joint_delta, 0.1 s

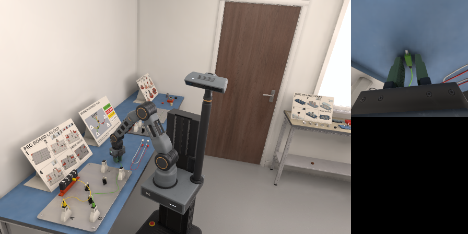R joints 91 23 120 -1 35 17, 54 -391 18, -1 -2 -100, -96 29 0, 24. Torso joints 466. Base. Camera 1106 553 987, -82 -40 -41, -47 88 7

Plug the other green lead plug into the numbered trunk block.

R500504501500495500500 B500500500
